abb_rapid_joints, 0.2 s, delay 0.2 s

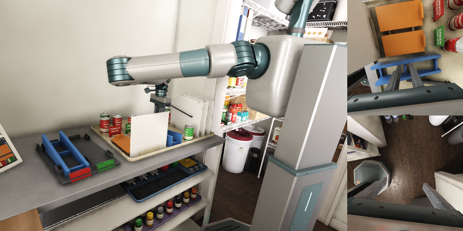R joints 21 109 -54 139 -102 56 -140, 278 -498 143, 0 0 -100, 0 -100 0, 128. L joints 57 71 -73 124 -107 84 -19, 449 391 93, 0 1 -100, 94 33 0, 29. Torso joints 764. Base. Camera -527 752 467, 87 -40 -29, -39 -92 10
T_ROB_R: MoveAbsJ [21.2,109.3,-53.7,139.2,-101.9,56.2,-139.5], vmax, fine, tool0;
T_ROB_R: g_MoveTo 128.0;
T_ROB_L: MoveAbsJ [56.9,71.1,-72.5,124.0,-106.8,84.3,-18.7], vmax, fine, tool0;
T_ROB_L: g_MoveTo 29.5;
Set_torso [764.1];
Set_base [0.0,0.0,0.0];

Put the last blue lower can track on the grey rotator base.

T_ROB_R: MoveAbsJ [21.3,109.4,-53.8,139.2,-102.0,56.0,-139.5], vmax, fine, tool0;
T_ROB_L: MoveAbsJ [55.6,67.3,-73.3,123.5,-109.4,84.3,-15.6], vmax, fine, tool0;
Set_base [0.0,-0.1,0.0];
